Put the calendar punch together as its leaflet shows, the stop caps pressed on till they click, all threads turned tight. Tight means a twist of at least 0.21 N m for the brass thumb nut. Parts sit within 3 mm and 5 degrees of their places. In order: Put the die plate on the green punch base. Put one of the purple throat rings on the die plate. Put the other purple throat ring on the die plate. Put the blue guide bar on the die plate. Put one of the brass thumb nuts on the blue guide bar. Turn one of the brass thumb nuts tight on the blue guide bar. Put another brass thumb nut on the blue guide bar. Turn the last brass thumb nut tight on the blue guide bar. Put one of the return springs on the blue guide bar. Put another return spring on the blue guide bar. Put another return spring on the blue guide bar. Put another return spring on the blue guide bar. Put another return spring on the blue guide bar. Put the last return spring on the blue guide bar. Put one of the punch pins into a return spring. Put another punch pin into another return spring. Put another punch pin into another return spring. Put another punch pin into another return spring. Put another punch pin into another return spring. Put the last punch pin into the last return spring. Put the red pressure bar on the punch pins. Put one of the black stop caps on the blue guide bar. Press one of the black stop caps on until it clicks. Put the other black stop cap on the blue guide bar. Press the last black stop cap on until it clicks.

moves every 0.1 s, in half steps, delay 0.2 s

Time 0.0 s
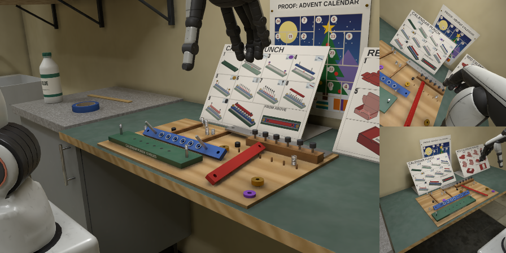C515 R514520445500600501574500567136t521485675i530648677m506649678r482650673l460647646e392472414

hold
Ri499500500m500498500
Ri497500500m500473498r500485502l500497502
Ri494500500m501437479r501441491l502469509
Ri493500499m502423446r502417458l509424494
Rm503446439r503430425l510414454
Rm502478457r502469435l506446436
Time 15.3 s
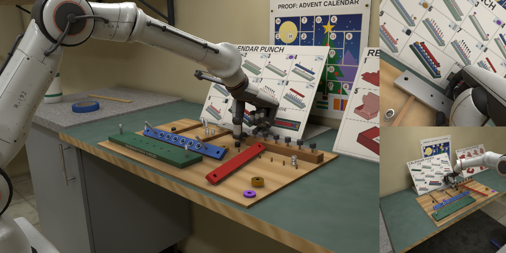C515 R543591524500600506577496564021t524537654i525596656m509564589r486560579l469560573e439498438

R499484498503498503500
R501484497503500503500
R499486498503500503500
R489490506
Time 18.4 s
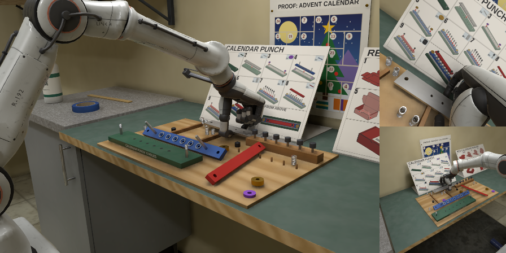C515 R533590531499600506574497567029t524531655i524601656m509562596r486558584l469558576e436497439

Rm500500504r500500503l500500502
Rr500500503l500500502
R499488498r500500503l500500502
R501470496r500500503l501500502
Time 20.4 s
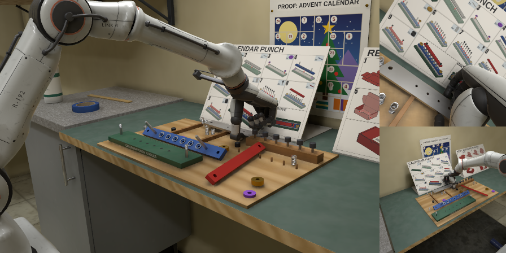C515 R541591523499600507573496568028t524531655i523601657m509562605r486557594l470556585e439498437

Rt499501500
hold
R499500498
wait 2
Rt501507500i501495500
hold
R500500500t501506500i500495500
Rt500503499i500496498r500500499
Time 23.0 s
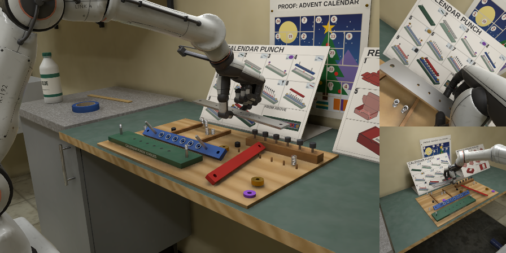C515 R528571519500600506574496567021t524537654i524596656m509564589r486560580l469560572e423488428

R416484478
R417486480
R416486478498500501500
R416484478
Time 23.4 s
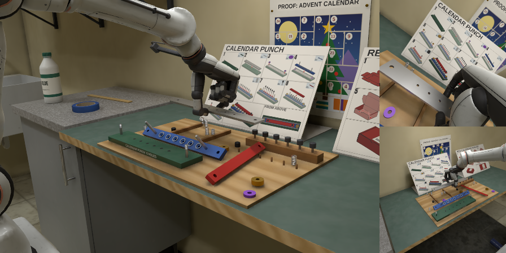C515 R512569515501600505574496567021t524537654i524596656m509564589r486560579l469560572e412484421

R416484478496498501500
R417486480496498501500
R416488478496500501500
R416490478
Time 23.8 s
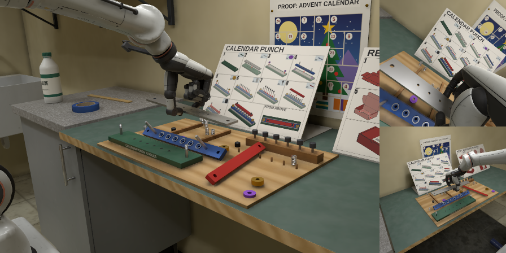C515 R491566510502600504574496567021t524537654i524596656m509564589r486560579l469560572e397482408

R418500477
R425516479498500501500
R444530485
R473538495
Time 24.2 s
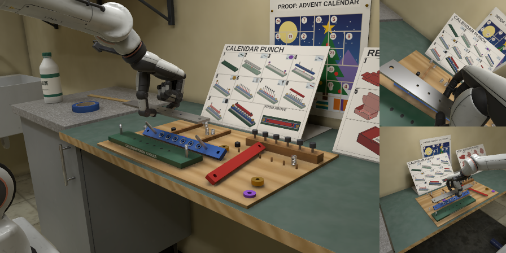C515 R476566506502600503574496567021t524537654i524596656m509564589r486560579l469560572e389483399

R493532498
hold
hold
R499494498
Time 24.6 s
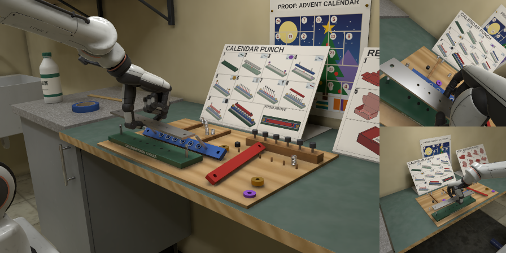C515 R468574504502600503574497567021t524537654i524596656m509564589r486560579l469560572e387483395

hold
R499504498498500501500
R502520499496500501500
R502526499496500499500
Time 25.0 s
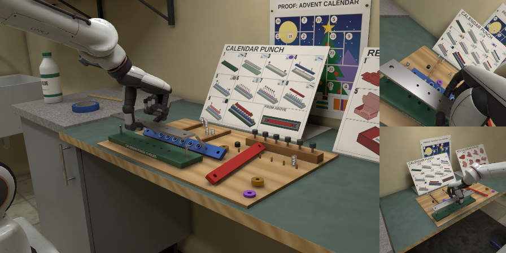C515 R468574504502600502574497567021t524537654i524596656m509564589r486560579l469560572e388483396

R499516498499500498500
R497506497503500497500
R499504498
R499504498
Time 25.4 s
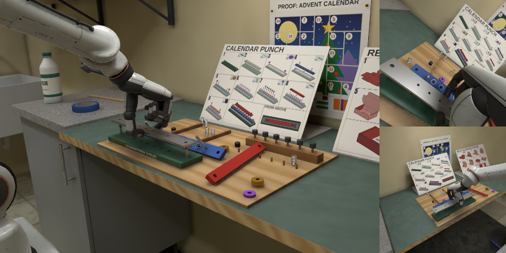C515 R468579504502600500574498567021t524537654i524596656m509564589r486560579l469560572e389483397

R499506498
R499502498
hold
hold
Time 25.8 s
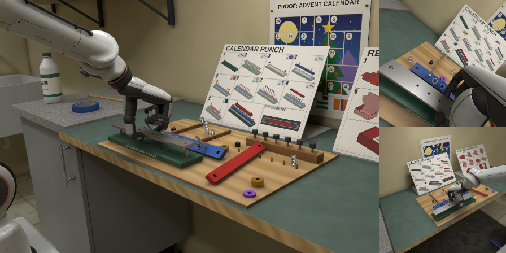C515 R468581504503600501574497567021t524537654i524596656m509564589r486560579l469560572e389483397

R499504498
R499512498
R500516500
R499516498
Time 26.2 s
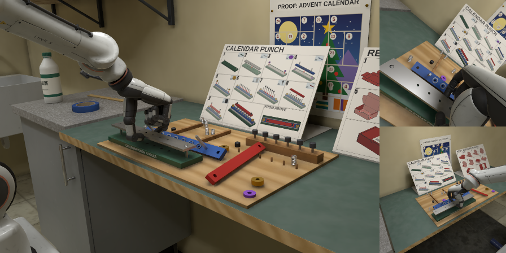C515 R468583504503600501574497567021t524538654i524596656m509564589r486560579l469560572e390483398

R499508498
hold
hold
R499498498t502516494i503484493
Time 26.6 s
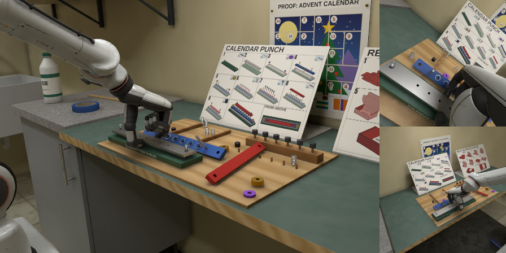C515 R468586504503600501574497567021t523537654i524596656m509564589r486560579l469560572e390482399

Rt501506498i501494498
Rt500499500i500501500
Rt500499500
Rt500498500i500501500
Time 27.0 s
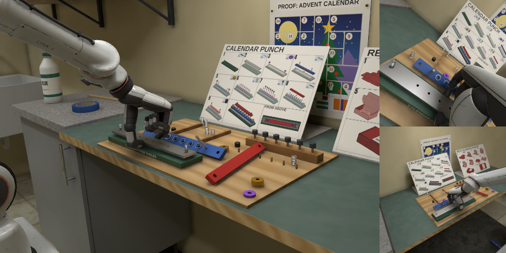C515 R468586504503600501574497567023t524536655i524597657m509564589r486560579l469560572e390482399

Rt499496500i499504500m500499503r500499502l500499502
Rt499494504i499506504m500499508r500496504
Ri499505503m500497510r500498508l501497507
Rm500499510r500499506l502496506
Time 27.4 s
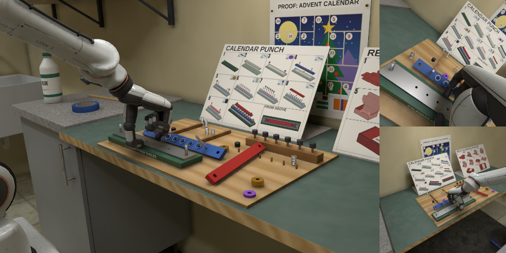C515 R468586504503600501574497567026t523534655i524599657m509563591r486560581l468559573e390482399

Rt498498502m500500508r500500504l501498507
R499500498t498498501r500500503l501499505
R499486498t498497501r500500503l500501504
R501472497t500497500m500500501r500500503l501500503
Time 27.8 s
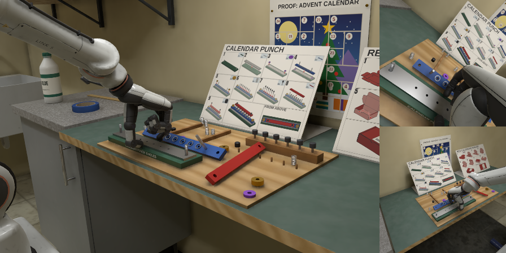C515 R468585504503600501574497567030t522531658i523603660m509562604r486557588l470555582e390482399

R502474499t501499500r500500503
Rr500500503
Rt501501500
hold
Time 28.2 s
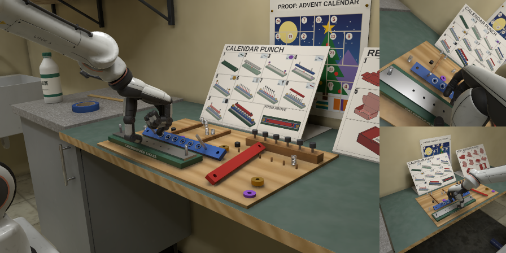C515 R468581504503600501574497567032t522529659i523603660m509562605r486557593l470555585e389483398

hold
hold
hold
R501500497
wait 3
R504472494t501505496i500495497
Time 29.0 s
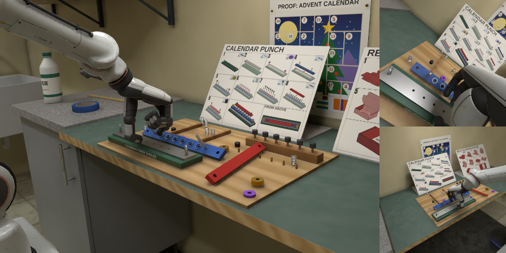C515 R468582504503600501574497567032t522529658i523603660m509562605r486557593l470555585e389483398

R512448485500502500500
R532452459500506500500i501496497
R552470431500508500500t501502499i501497499
R562488417500508500500i500497500
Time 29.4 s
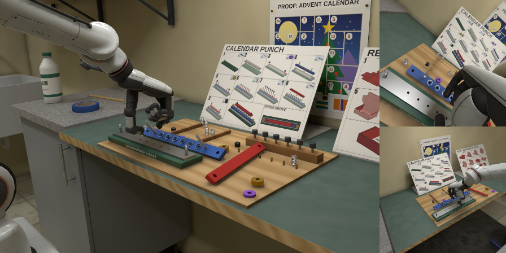C515 R472574500503600501576497565025t523534655i524598657m509562605r486557593l470555585e386483395

R564500415500508500500t500498501
R567508411499508498500t500501499i500496499l500500499
R567508411499510498500t500503500i500499500l500501500
R565510412499512498500t500504499i500498499l500500499
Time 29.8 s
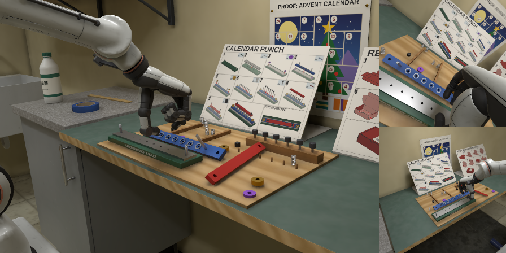C515 R486573481503600503579496561023t524534655i524595656m509562605r486557593l470555585e380484396

R566510414499512498500t500502500i500501500l500500501
R567510411499512498500i500501500
R567510411497510499500
R565510412497510497500
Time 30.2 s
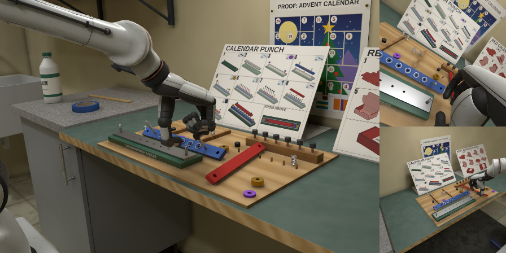C515 R498574465503600504584495555019t524538654i524594656m509562605r486557594l470555585e380484401

R566510414499512496500
R566510414499510498500
R566512414497510499500
R564520415497508499500
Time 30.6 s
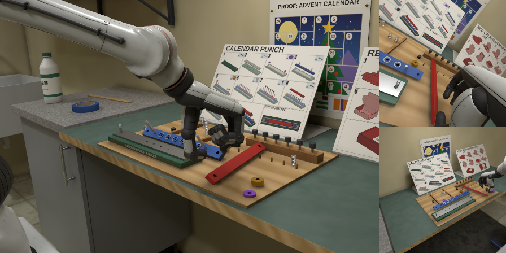C515 R513576446505600504588494548020t524538654i524595656m509562605r486557594l470556585e386482406

R558528423499508498500
R542540445
R520544472497504499500
R505530490
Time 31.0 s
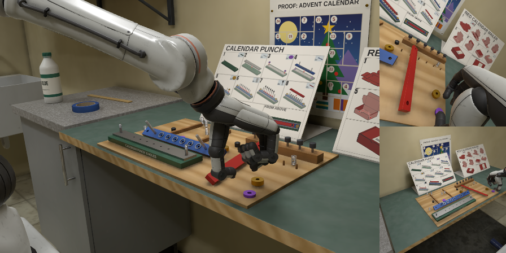C515 R527581429505600504590494543020t524538654i524595656m509562605r486557594l470556585e398482409

hold
hold
hold
hold
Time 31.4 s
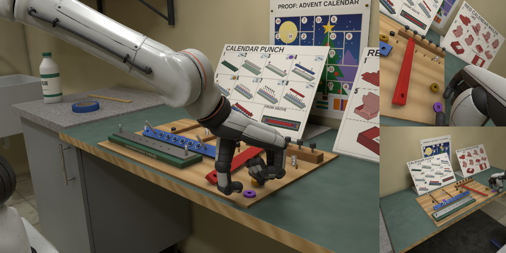C515 R528586426505600503591494542020t524538654i524595656m509562605r486557594l470556585e403482408

R500500500
R501500502
hold
hold
hold
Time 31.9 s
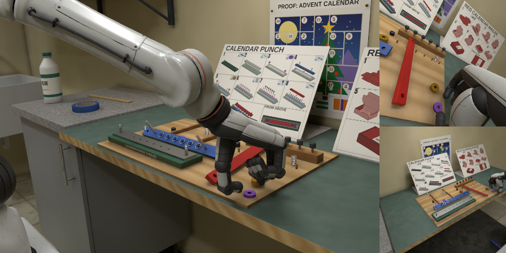C515 R528587427505600503591494542020t524538654i524595656m509562605r486557594l470556585e403482408

R498506501
R498514501
R500518500
R500514500
R498508501
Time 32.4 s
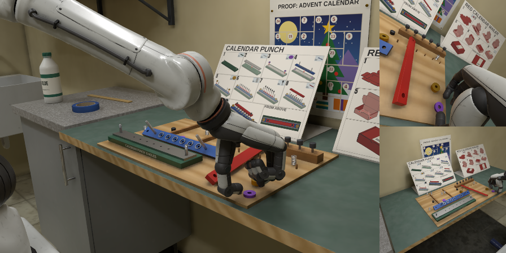C515 R528589427505600503591494542020t524538654i524595656m509562605r486557594l470556585e404482408

hold
hold
R500498500
hold
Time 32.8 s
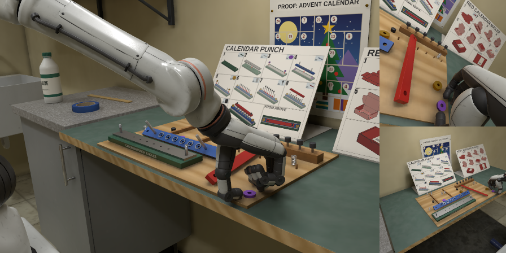C515 R528590427505600503591494542020t524538654i524595656m509562605r486557594l470556585e405482408

hold
Rt501505500i501496500
hold
Ri500496500
Ri500496500
Rt500501500i500496500
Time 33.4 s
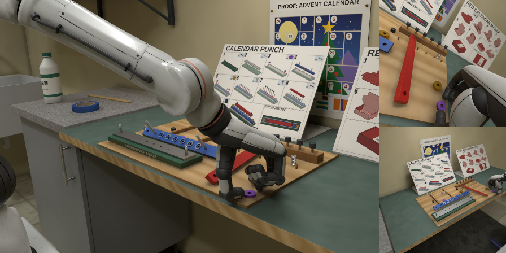C515 R528590427505600503591494542014t524542654i525592656m509562605r486557594l470556585e405482408

Rt500502500i501496500
Rt500503500i501496500
Rt500503500i500496500
Rt500503500i500496500
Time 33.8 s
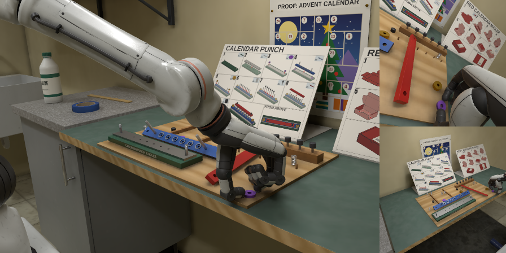C515 R528590427505600503591494542009t525544654i526587656m509562605r486557594l470556585e405482408

Rt500503500i500496500
Rt500501499i500499499l500500499
Rt500503498i500496498m500500497r500500497l500500497
Rt501504498m500499495r500500496l501500496
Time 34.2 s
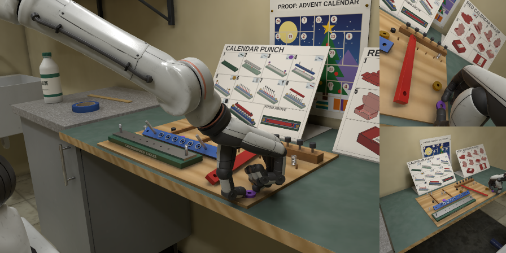C515 R528590427505600503591494542006t524546655i525585657m509562605r486557594l470556585e405482408

Rt500506498i501494498r500500496l501501496
Rt500507498m500500495r500500496l501501496
Rt500508497i501493497m500500495r500500496l501501496
Ri502492497r500500496
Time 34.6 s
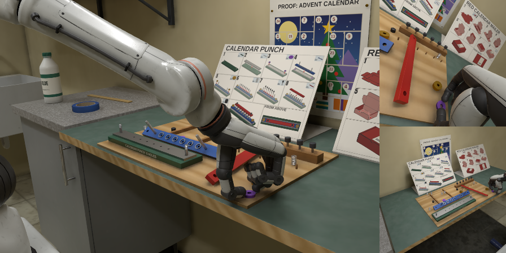C515 R528590427505600503591494542006t524545655i525584657m509561599r486557589l470556580e405482408

R495490504t501508497m500500496r499501496l500501497
R490474514m500500496r499501496l500501497
R478462533
R460462556500502500500i501492496m500501497r500501497l500501497
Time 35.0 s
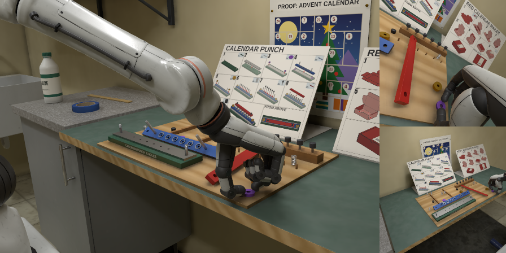C515 R527588428505600503591494542006t524546655i526584657m509561593r486558584l470558576e403482408

R448468571500504500500
R446474576500506500500
R448476577500506500500m500502498r499502498l500501499
R448476577500506500500
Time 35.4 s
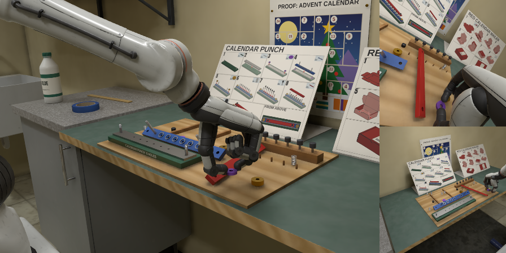C515 R519581440506600502592494540006t525546655i526584657m509562591r486559581l469559573e393482408

R446478578503504501500
R446478578503504501500
R446480576501506502500
R448484575
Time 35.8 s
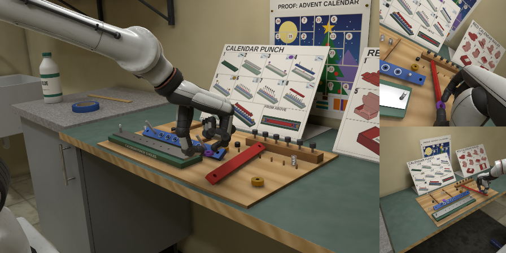C515 R506576459507600502593493536007t525546655i526584657m509564589r485560579l469560572e382483402

R457494566503502503500
R468508547503502503500
R481514525
hold
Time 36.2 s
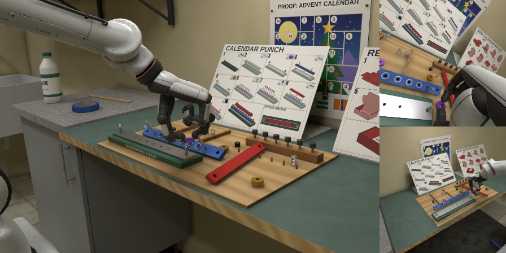C515 R497574472506600502594493533007t525546655i526584657m509564589r485560579l469560572e382484398

hold
hold
R500500500500500500500
hold
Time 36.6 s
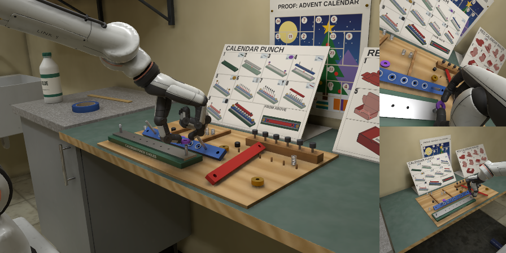C515 R495576475505600503594494533007t525546655i526584657m509564589r485560579l469560572e383483398

R501504497
R501508497
R499510498
R500508500
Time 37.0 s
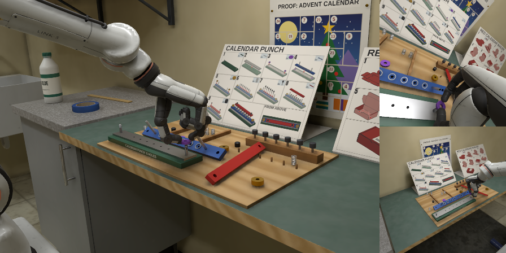C515 R495577474505600502594494533007t525546655i526584657m509564589r485560579l469560572e383483398

R500506500
hold
hold
hold
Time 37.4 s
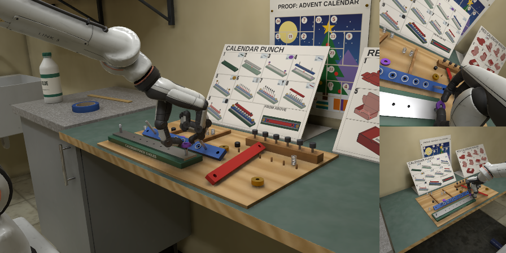C515 R495578475505600502594494533007t525546655i526584657m509564589r485560579l469560572e384483399

hold
hold
R499498498
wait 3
R499508498
R499516498
R499520498
